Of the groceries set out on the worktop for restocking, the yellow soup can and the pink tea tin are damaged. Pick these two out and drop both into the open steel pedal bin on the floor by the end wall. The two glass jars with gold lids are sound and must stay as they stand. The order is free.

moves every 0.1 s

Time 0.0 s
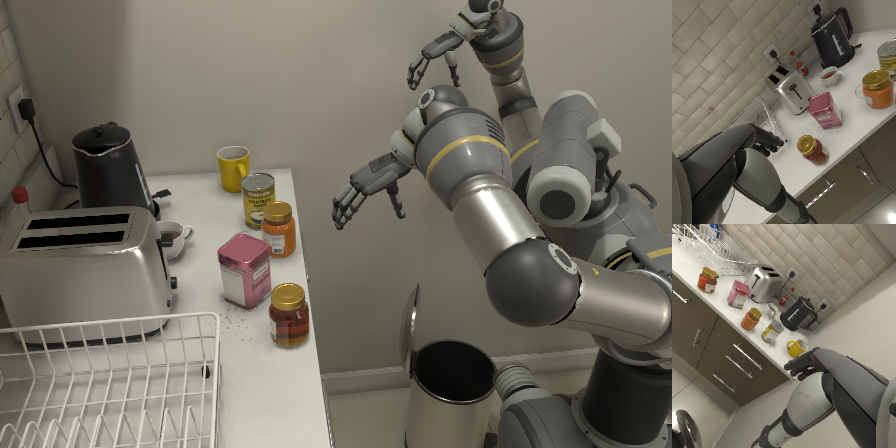C534 R555620570500600500401500487081t513490603i518589604m503590605r489590602l476588586e611645591 L513630448500600500599500513080t513510603i518411604m503410605r489410602l476412586e553605375

hold
Rt500499500i500502500
Rt500493497i500508496m500505498r500502499
Rt498486492i500515491m500512493r500508496l500504497
Rt499483489i500518488m500516490r500515490l499508494
Rt498486489i500515489m500515489r500516489l498515487
Ri500512490m500511491l498516485
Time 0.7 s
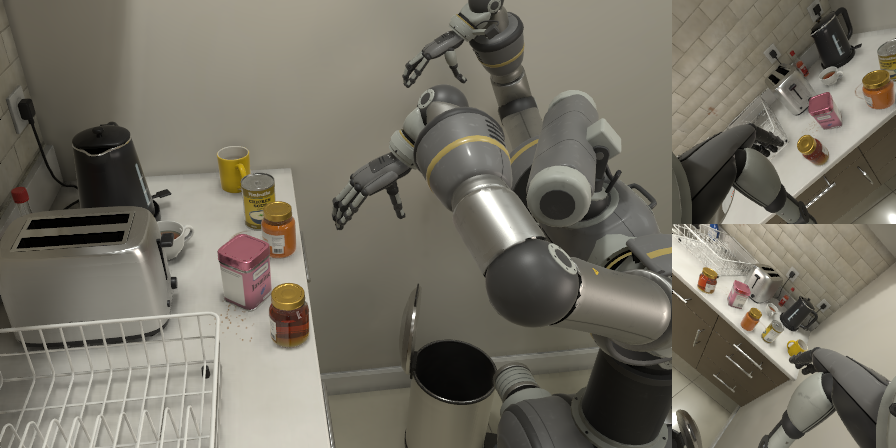C534 R555620570500600500401500487081t511473593i518604597m503605596r489603594l476594581e611645591 L513630448500600500599500513080t513510603i518411604m503410605r489410602l476412586e553605375

Rt499496496i500508492r500508494l498511488
Rt501498498i500506493
Rt502499499
Rr500501499
R498500499t501502501i500488508m500498502r500497502l501497503
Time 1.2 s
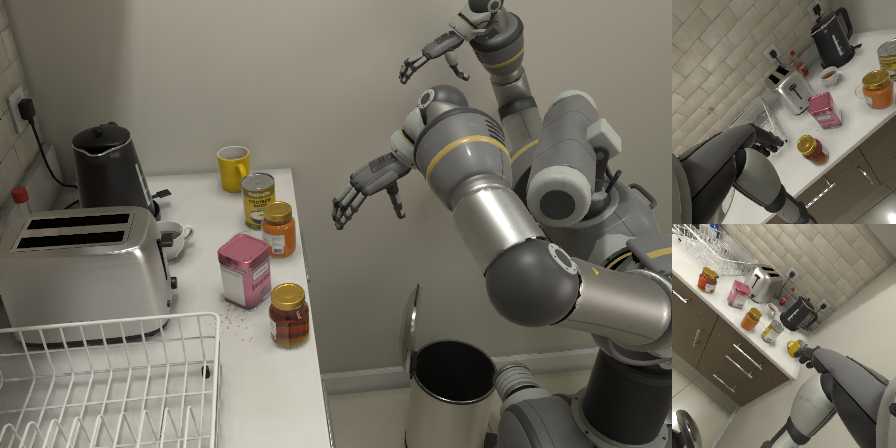C534 R555620570500600500401500487081t512469589i517612589m503611591r489611588l475604572e611645591 L513630448500600500599500513080t513510603i518411604m503410605r489410602l476412586e553605375

R490502497500498500500t501505505i500486511m500494505r500493505l502495506
R481505494500496500500t500508507i500487510m500491507r500490507l501495505
R472507492500494501500t500510508i500495503m500489508r500489508l501495505
R465508490499492501500t500508506i500495503r500496503l500496504
R459509488499490501500t500506503i500497501r500496503l500496503
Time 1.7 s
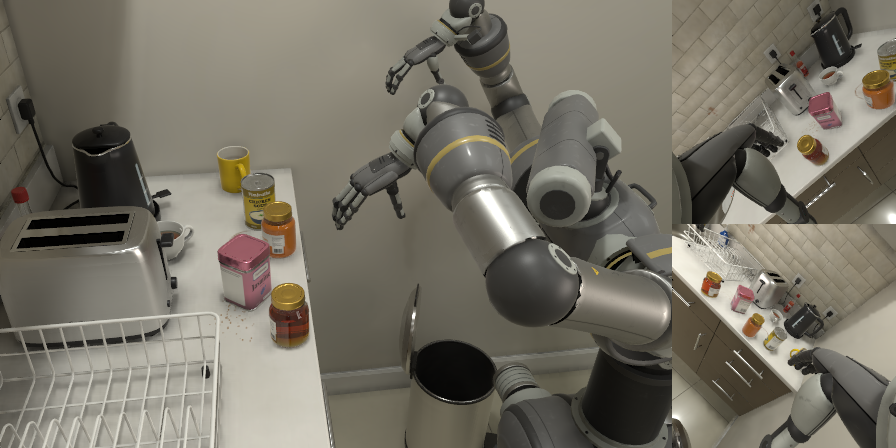C534 R543623566499600499402499478081t512479598i517597600m503599600r489599597l476596580e605644591 L513630448500600500599500513080t513510603i518411604m503410605r489410602l476412586e553605375

R455510487499488501500t500502501m500499500r500497502
R454511486499486502500t500506502i500492503m500495502l500499501
R454511486499485502500t500497498i501500500m500498501r500499501
R455511487499485502500t500499500i500501500m500498502r500499501
R455512487499485502500t500505502i500499500m500499500
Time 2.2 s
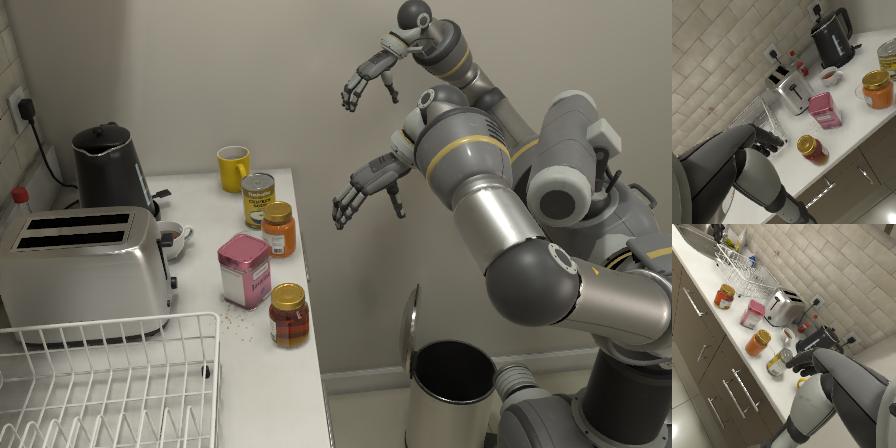C534 R518629559497600497412496453081t513481599i518593601m503596602r489597599l476594582e591641590 L513630448500600500599500513080t513510603i518411604m503410605r489410602l476412586e553605375

R455512487499484502500t501523506i499489503m500495501
R454512486499484502500t500501500i500501499m500501500
R454513486499484502500m500502500
R455514487499485502500
R455515487499486502500
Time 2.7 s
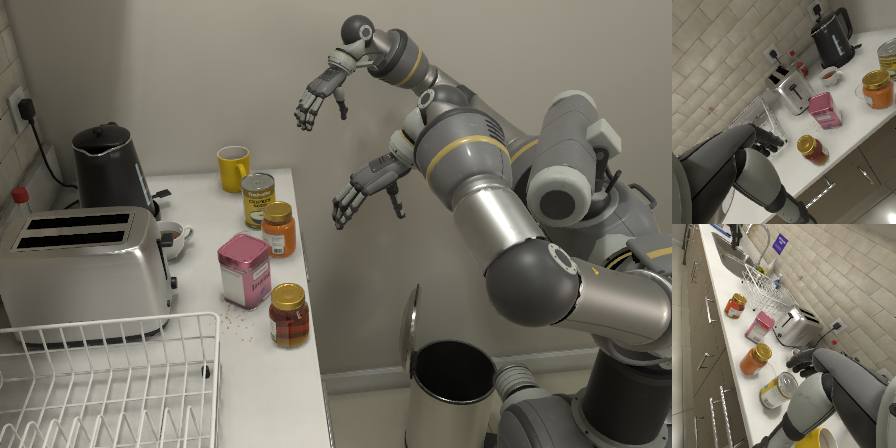C534 R495635552496600494428493431081t513487601i517593601m503595602r490596599l476594582e571638584 L513630448500600500599500513080t513510603i518411604m503410605r489410602l476412586e553605375

R455515487499486502500
R456516487499486501500i500501500
R457517487499488501500
R459519488500490502500
R463520489500492502500
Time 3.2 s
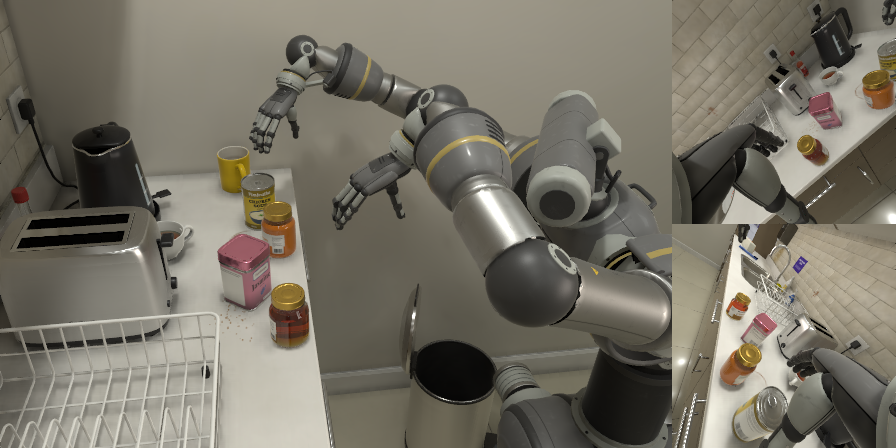C534 R468646544495599491449490414081t513484600i518595600m503596602r490596599l476594582e550637571 L513630448500600500599500513080t513510603i518411604m503410605r489410602l476412586e553605375

R471520491500495501500
R479518494e482506483
R488515497
R494512499
hold
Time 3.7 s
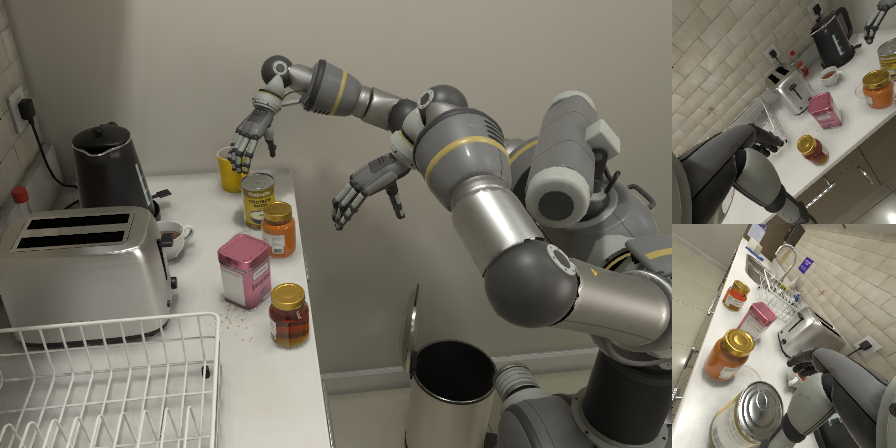C534 R458655541495599491454490412081t513484600i518595601m503596602r490596599l476594582e541639563 L513630448500600500599500513080t513510603i518411604m503410605r489410602l476412586e553605375

R500501500
hold
hold
R499512500
R498524499e503506504
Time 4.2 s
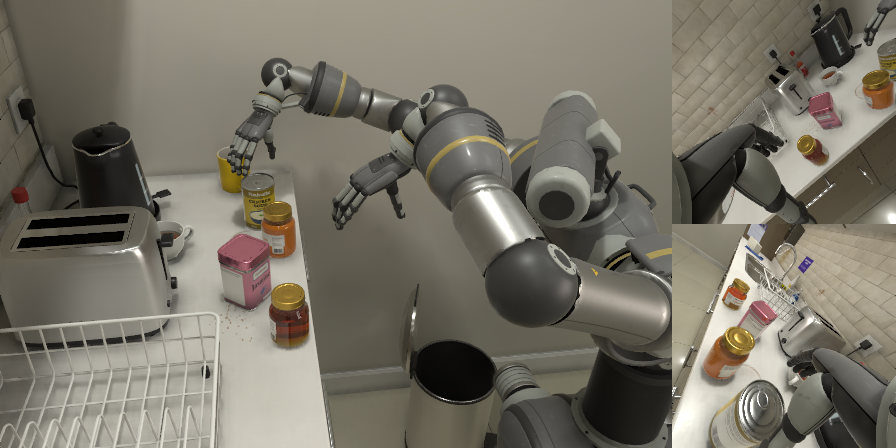C534 R457657541495599491453489412081t513484600i518595601m503596602r490596599l476594582e541640563 L513630448500600500599500513080t513510603i518411604m503410605r489410602l476412586e553605375

R498528499e504505505
R499524499t500501501i500499501m500498501r500497501l500494504e504504505
R499520499t500504503i500496503m500495503r500494503l500492505e503504503
R499515500i500495503e502502502
R500508501t500505502i500493503m500495502r500496502l500497502
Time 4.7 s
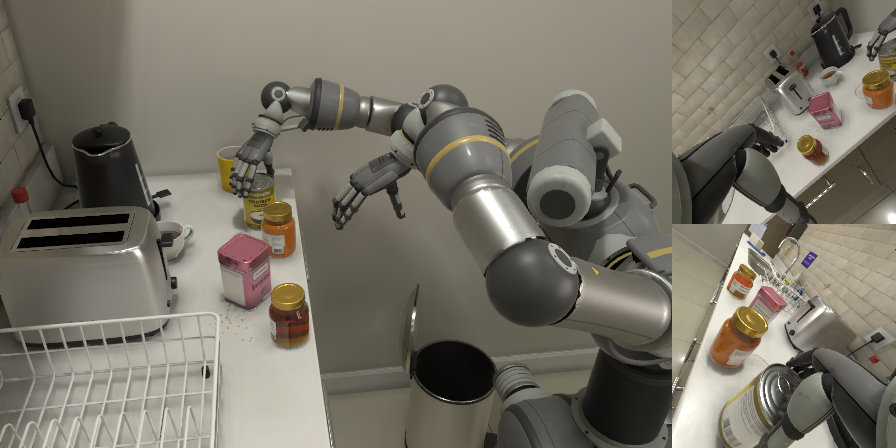C534 R457669541495599491453489412081t512486602i518593603m503592604r490591601l476586586e543642565 L513630448500600500599500513080t513510603i518411604m503410605r489410602l476412586e553604375

Rt500507502i500493502m500495501r500495501
Rt500506502i500499501m500495501r500495500
Rt500503501i500502499m500496500r500495500l500499501
Rm500495500r500495500l500497502
Rt500496499m500495500r500495500
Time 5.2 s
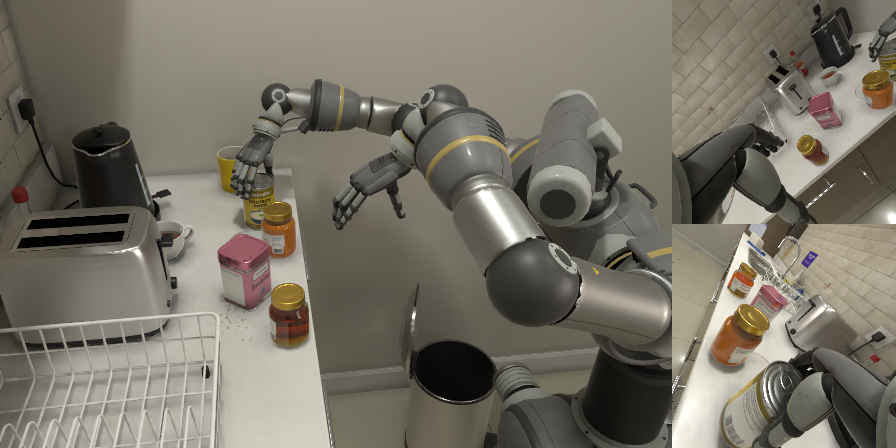C534 R457670541495599491453489412081t513492604i518591603m503586605r490585602l476585587e543642565 L513630448500600500599500513080t513510603i518411604m503410605r489410602l476412586e553605375

Rm500495500r500495500l500497502
Rm500495500r500495500l501496502
Rm500499500r500495500l500496502
Rt500519504i500492502m500495500r500502500l500501500
R501500500t501539503i500482504m500490500
Rt502553496i499474503m500485499
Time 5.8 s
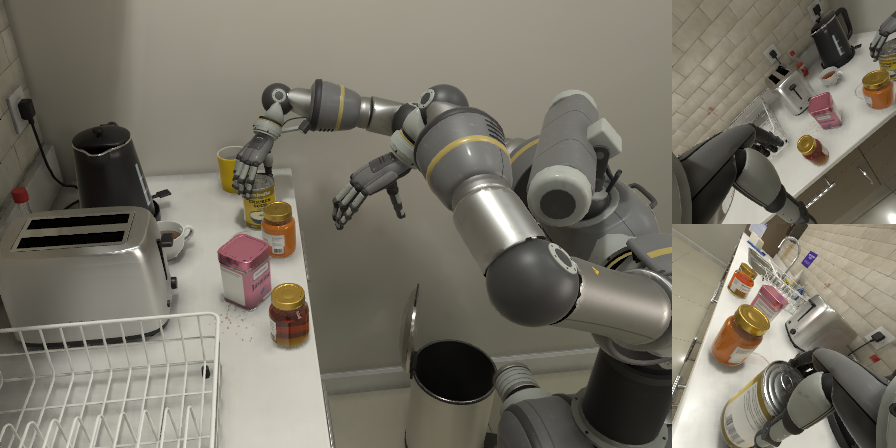C534 R457670541495599491453489412072t513500606i518587604m503582605r490581602l477581590e544642566 L513630448500600500599500513080t513510603i518411604m503410605r489410602l476412586e553604375

Rt502546495i499476502m500482498
R499500499500500499500t503547492i499470503m501476496r500498500l500499500
R499498499r500495500l500497501
R500496499m501476497
R500492500m501477497
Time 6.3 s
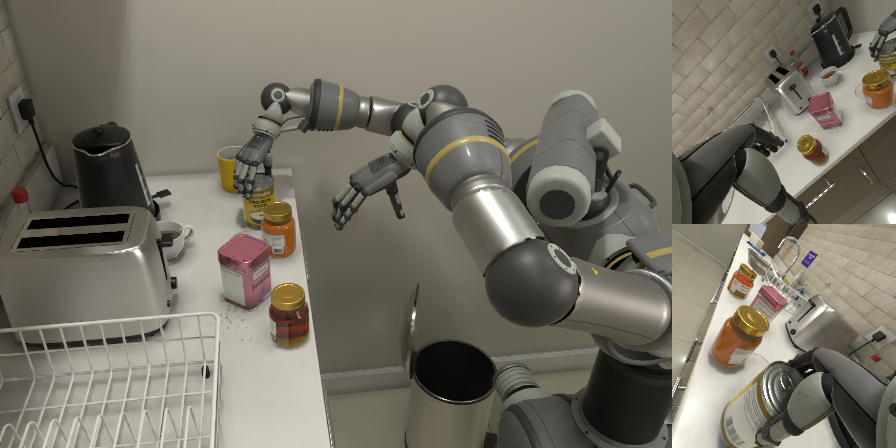C534 R457670541496599491453490412071t513500605i518585605m503580605r490577602l477575592e543642565 L513630448500600500599500513080t513510603i518411604m503410605r489410602l476412586e553605375

R500486500
R500479500
R501476500
R500484500
hold
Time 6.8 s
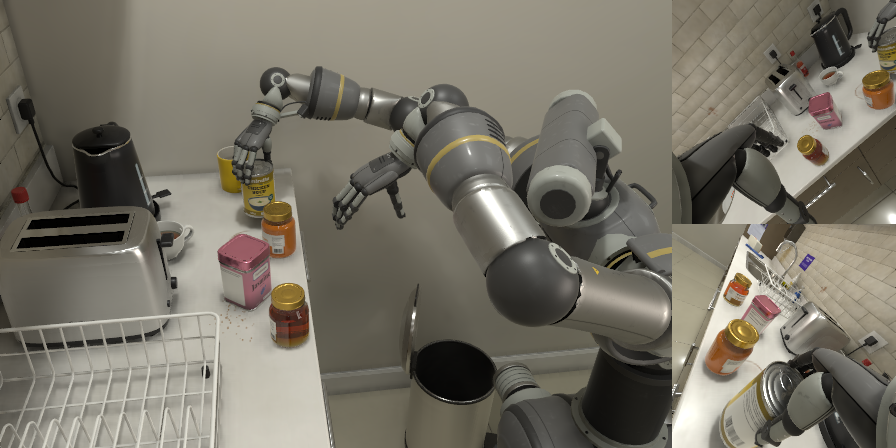C534 R457661541496599491453490412071t513499605i518585605m503580605r490577602l477575592e542638564 L513630448500600500599500513080t513510603i518411604m503410605r489410602l476412586e553604375

R500499500
hold
hold
hold
R513496502500500501500
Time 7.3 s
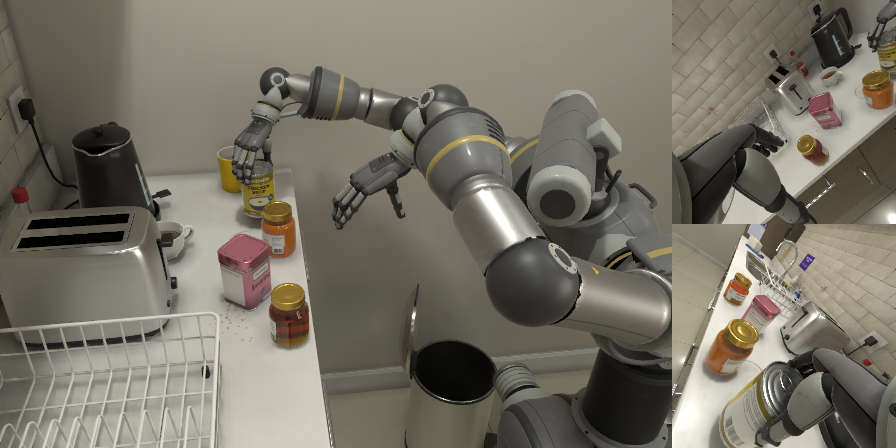C534 R457661541496599491453490412071t513499605i518585605m503580605r490577602l477575592e542638564 L513630448500600500599500513080t513510603i518411604m503410605r489410602l476412586e553604375

R526494504
R536494506t502548493r500493500
R541496505500501500500
R547500505500502500500
R551501507500503500500r501497500
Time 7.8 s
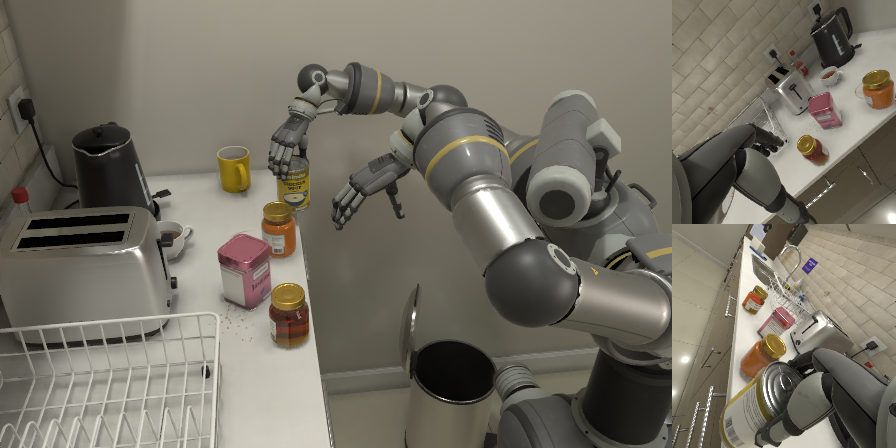C534 R479660544494599491451490413071t513499605i518584605m503580605r489575602l477576591e562640579 L513630448500600500599500513080t513510603i518411604m503410605r489410602l476412586e553605375

R553504507500506500500
R552508507499509500500
R551515507499511499500
R549520507500512499500
R546524506500513500500
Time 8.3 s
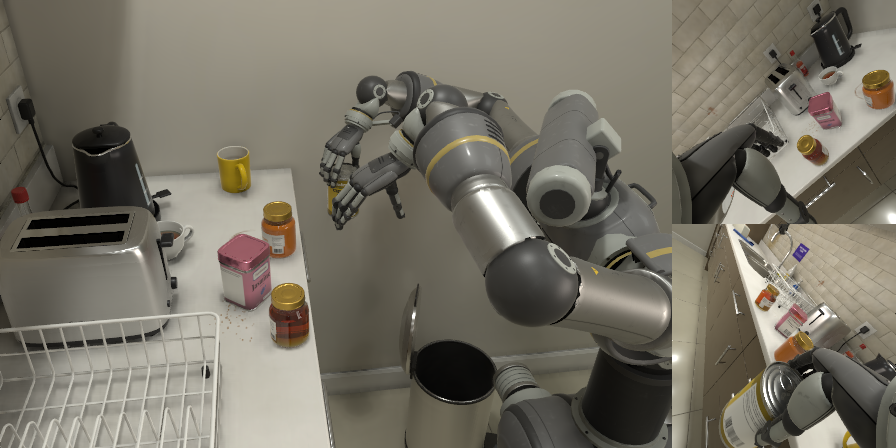C534 R507668548492599493435489425071t513499605i518584605m503580605r490575602l477576591e593645590 L513630448500600500599500513080t513510603i518411604m503410605r489410602l476412586e553605375

R544527506500513500500i498473503
R542531507500514499500
R540533507500515499500
R539534506500516500500e554515489
R538536506500516500500
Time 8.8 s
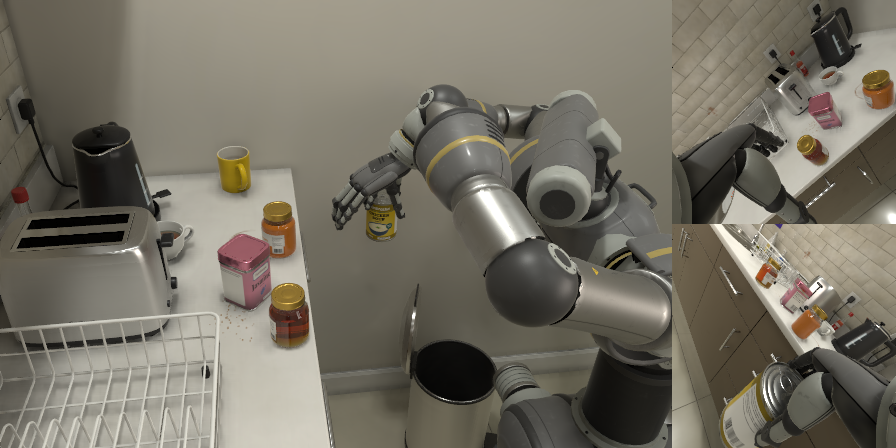C534 R530687552491599495416489447072t513499605i518587605m503579606r490575602l477576591e624652588 L513630448500600500599500513080t513510603i518411604m503410605r489410602l476412586e553605375

R535538506500516500500
R534539507500517500500e547511479
R534539506500517500500e545518475
R533540505500517500500e541518472
R532541505500517500500
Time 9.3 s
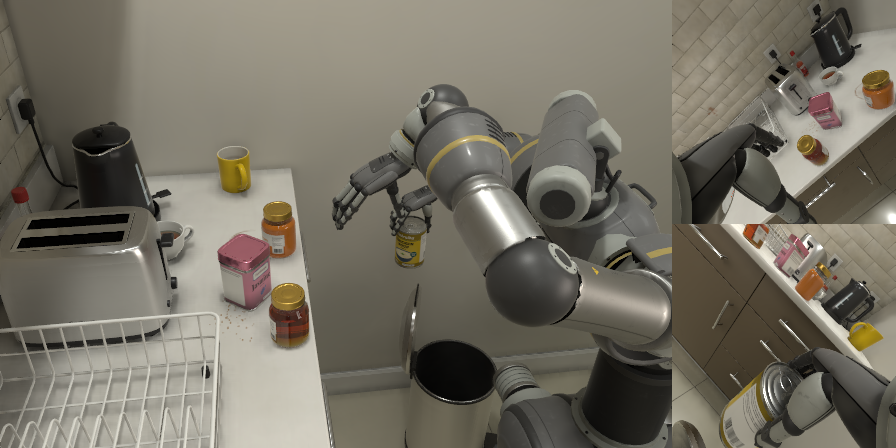C534 R549710555489599498403489477072t512499605i518587605m503579606r490575602l477576591e650660575 L513630448500600500599500513080t513510603i518411604m503410605r489410602l476412586e553605375

R531541506500517500500
R530541506500517500500
R529542506500517500500
R528544505500517499500e525527458
R527544505500517499500e521527455
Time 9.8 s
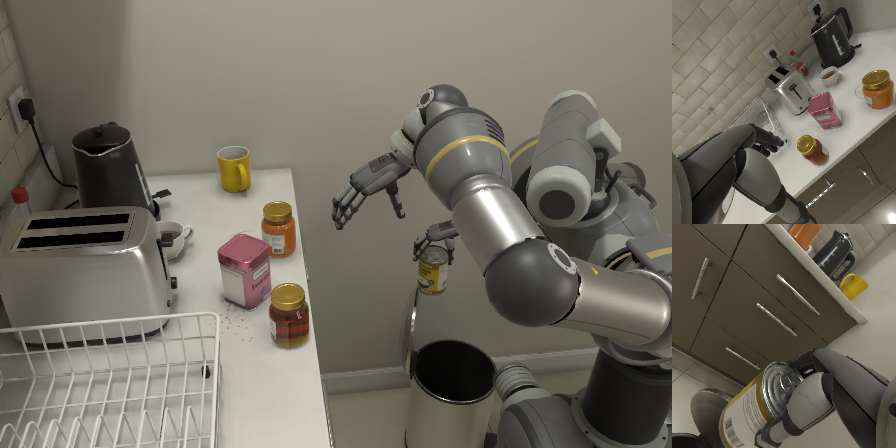C534 R565735558489599501401489510072t513499605i518587605m503579606r490575602l477577591e667674554 L513630448500600500599500513080t513510603i518411604m503410605r489410602l476412586e553605375

R527544505500516500500t502548493i497470503e517528451
R526545504500516500500e512523456
R525545504501516500500e506520461
R524545505501515500500
R522546504500514500500
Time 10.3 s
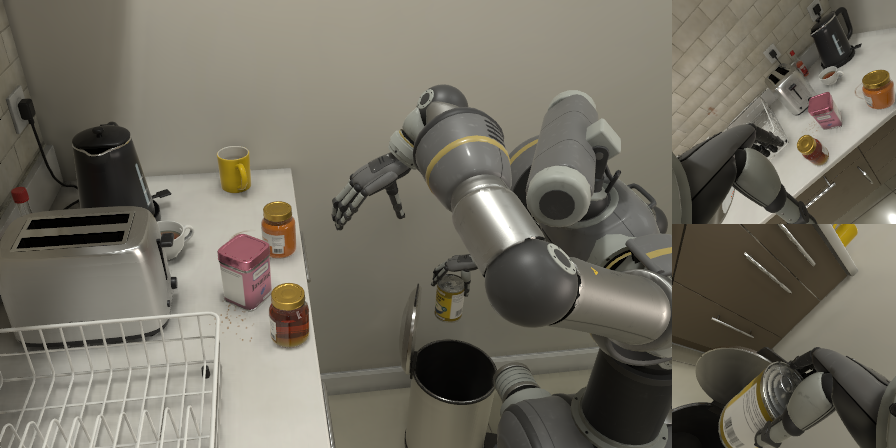C534 R578761561489599504409488539072t512499605i517587605m503579606r489575602l477577591e673687530 L513630448500600500599500513080t513510603i518411604m503410605r489410602l476412586e553605375

R521547504500513499500
R520548504500512499500
R519548503500512500500e489519481
R517549502500510500500e487518491
R514549503500508500500t501548493m502479497e484520494
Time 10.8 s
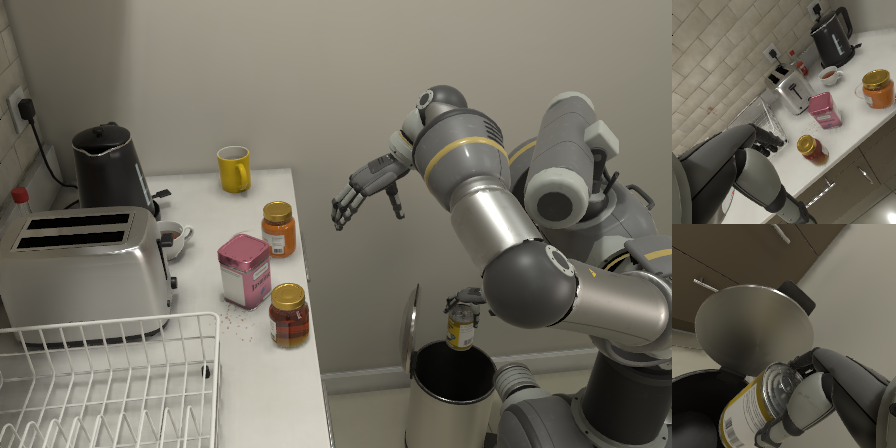C534 R588786562491599506418489556072t512498605i517587605m503579606r489575602l477577591e667699516 L513630448500600500599500513080t513510603i518411604m503410605r489410602l476412586e552605375

R511547503500505500500e481521500
R510545502e480520503
R506538501e480519503
R504530501
R502521501
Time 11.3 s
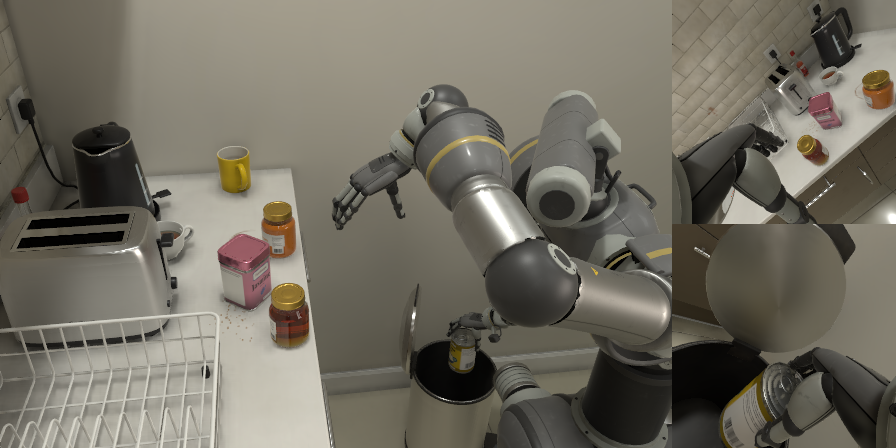C534 R592811563491599506420489560072t512498605i517587605m503579606r489575602l477577591e656710517 L513630448500600500599500513080t513510603i518411604m503410605r489410602l476412586e553605375

R500513500
R500505500
R500500500
hold
hold
R500500500t500536498i499478503m501484498r500498500l500501500
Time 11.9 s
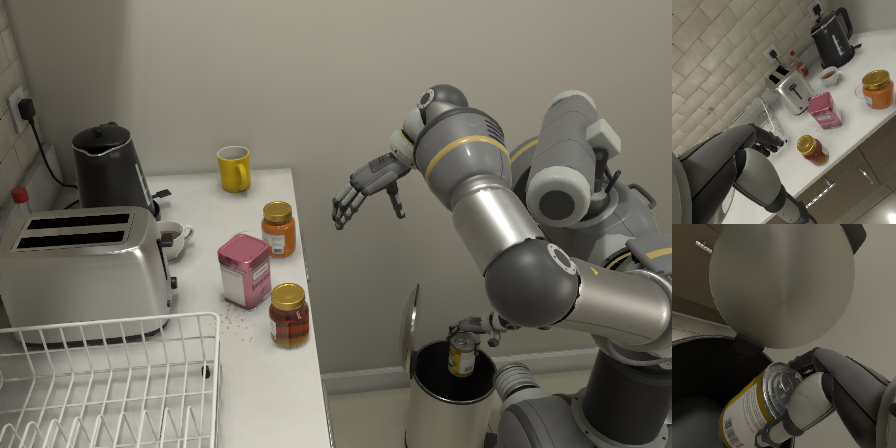C534 R593814563491599506420489560072t512498605i517587605m503579606r489575602l477577591e654712517 L513630448500600500599500513080t513510603i518411604m503410605r489410602l476412586e553605375

Rt500512501i500493502m501495500r500499500
Rt500499500i500501500m500501500r500501500
R500498500
Ri499500500m500501500r500502500l500501500
Rt500501501i500501500m500501500
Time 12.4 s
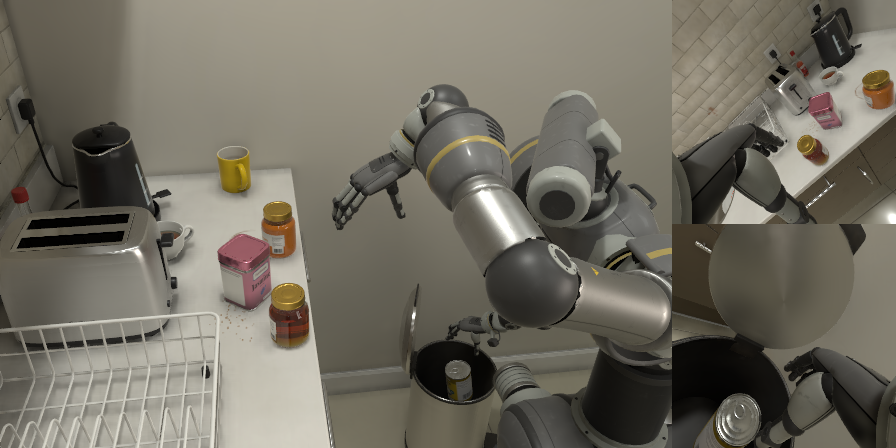C534 R592813563491599506420489560075t512497605i517588605m503581606r489577602l477578591e654712517 L513630448500600500599500513080t513510603i518411604m503410605r489410602l476412586e553605375

Rt500495499i500504498m500508500r500508500l500506497
Rt500491497i501507496m500511498r500514499l500509495
Rt501492497i501506497m500510498r500514498l500510495
Rt501494497l500508495
Ri500502498
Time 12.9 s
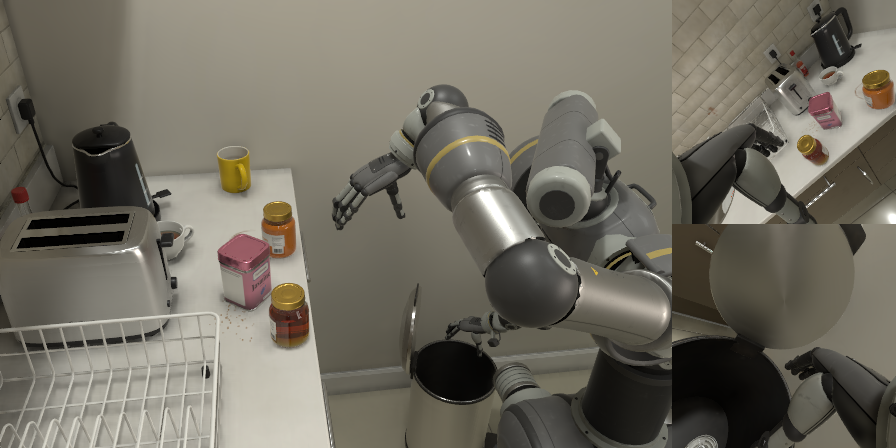C534 R593813563491599506420489560081t513488602i517591604m503592604r489592601l477586587e654712517 L513630448500600500599500513080t513510603i518411604m503410605r489410602l476412586e553605375

Rt500498499i500502499l499504498
Ri500502499
hold
Rl499503498
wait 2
R499498500l500502498 L501497500
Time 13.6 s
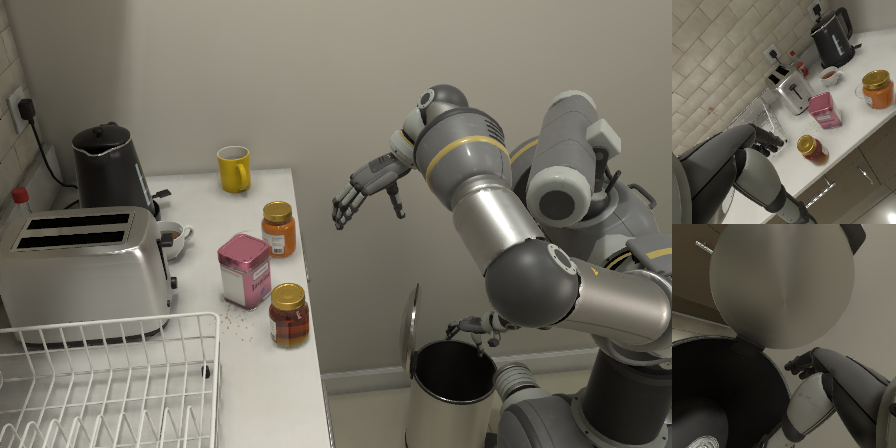C534 R593813563491599506420489560081t513487601i517589604m503593604r489592600l476590585e654712517 L513630448500600500599500513080t513510603i518411604m503410605r489410602l476412586e553605375

R496493500500500501500e501496500 L503490500500500501500e499501502
R495487500500500502500e503491500 L504482501500500502500e501499505
R496480500l499503498e506487500 L505475501e505494506
R499476500500500501500l499503498e510484499 L504473500500500501500e507492508
R499476500e510484499 L501476500e509490507
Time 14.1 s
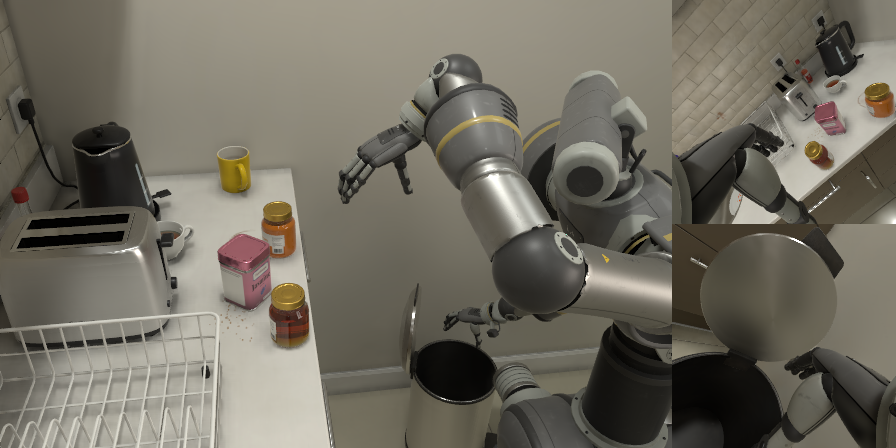C534 R590803563488599506421487560081t513487601i517589604m503593604r489592600l476591584e657707517 L516617449497600500599503513080t513510603i518411604m503410605r489410602l476412586e555602378

R499477500e509485499 L500478500e510488507
R500481500e507486500 L500480500e511488506
R501482500e506486500 L500482500e511488506
R501481500e506486499 L499482500e512487506
R502480500e506485499 L499481500e512487507
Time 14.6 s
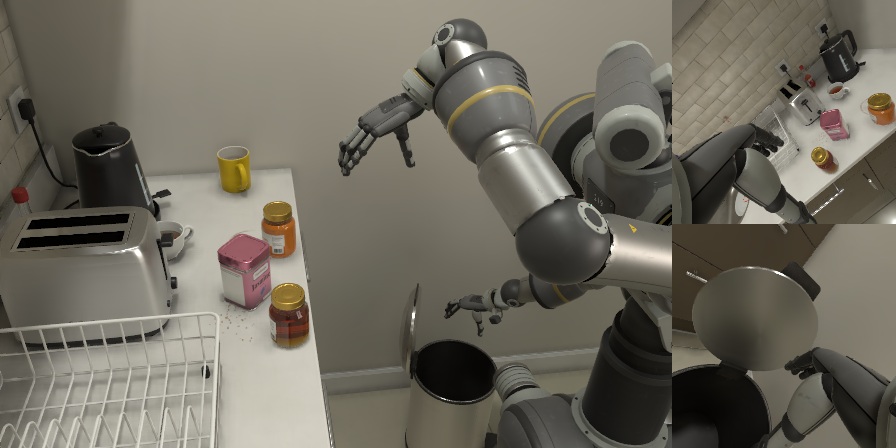C534 R590792563488599506421487560081t513487601i517590604m503593604r489592600l476591584e661698516 L516605449498600500599502513080t513510603i518411604m503410605r489410602l476412586e561595381

R502478500e507484499 L499480500e511488508
R502479500500500499500e507484499 L498481500e511488509
R503480500e506484499 L498483499500500499500e510489509
R503481500500500499500e505484498 L497484499e509491510
R504483501500500499500e503484499 L496487500500500499500e508494510
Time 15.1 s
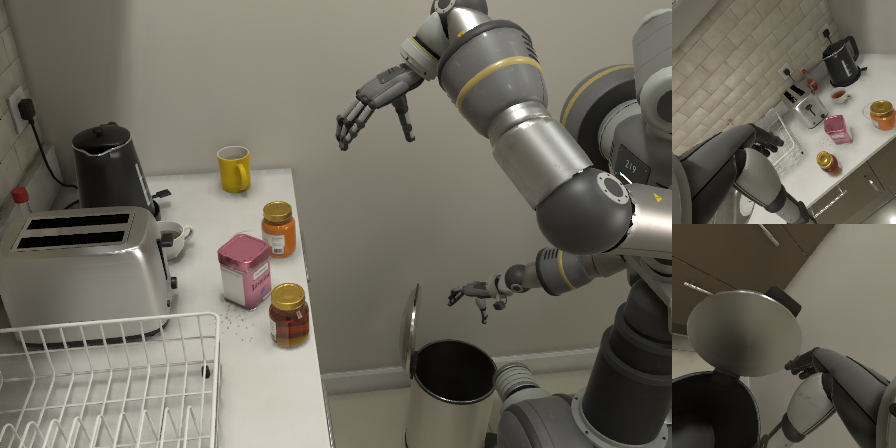C534 R591780563489599506421488560081t513487601i517590604m503593604r489592600l476591584e664689516 L515595448499600500599501513080t513510603i518411604m503410605r489410602l476412586e567589386

R504489501500500498500e500487500 L496493500e506498509
R504496501 L496500499500500499500e500506506
Le497508504
hold
hold
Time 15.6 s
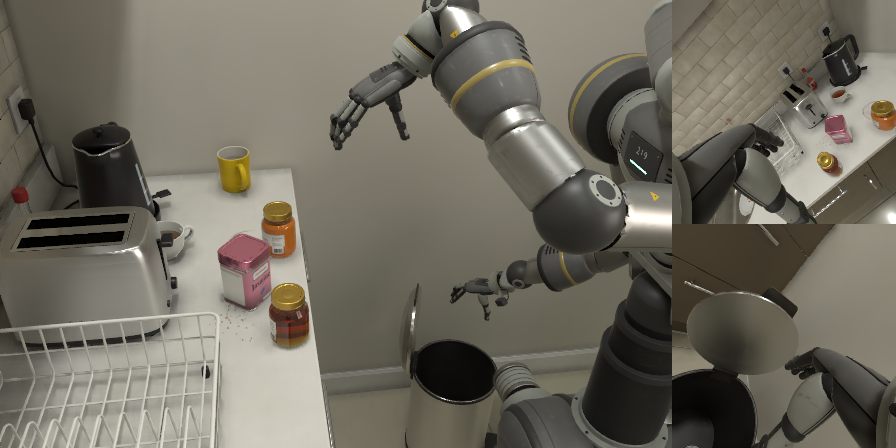C534 R593779563491599506420489560081t513487601i517590604m503593604r489592600l476591584e665686516 L513595448500600500599500513080t513510603i518411604m503410605r489410602l476412586e567590389

hold
R499487499t500499500m500501499r500501500
R498475498t500497498i500505497m500503498r500504498l500503498e517492501
R495467495500499500500i500505497e521489505
R490462491t500498499e520489508
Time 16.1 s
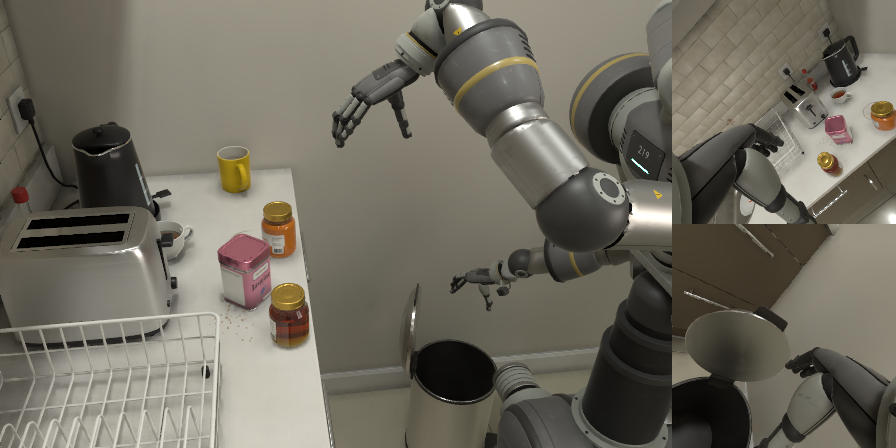C534 R591767562491599506420489559081t513484600i517592603m503595602r489596599l476593582e671683516 L514595448500600500599500513080t513510603i518411604m503410605r489410602l476412586e568590389

R483457487e517490509
R478455483e512492510
R476455480e507494515
R475457479500499500500e502495522
R473459478e495497528
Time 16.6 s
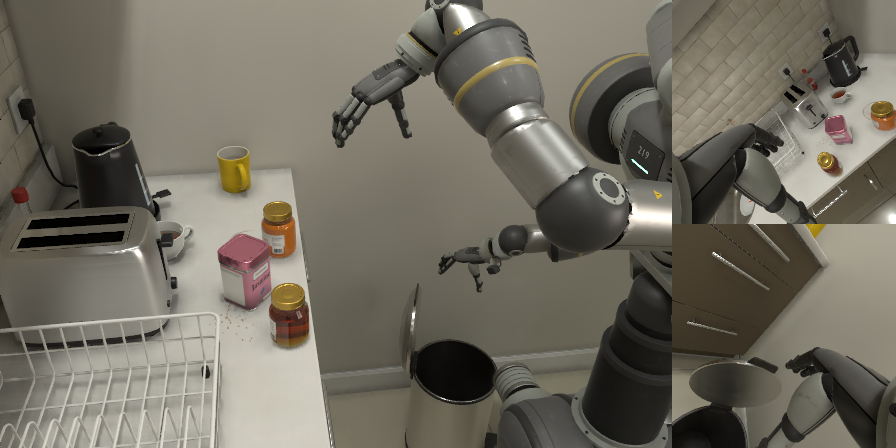C534 R578743552491599506420489559081t513484600i517592603m503596602r489596598l476594582e676679524 L514595448500600500599500513080t513510603i518411604m503410605r489410602l476412586e568590389

R471460477e488500532
R470461476e481503532
R470462476e475508519
R469462476500499500500
R469462476 L500500500
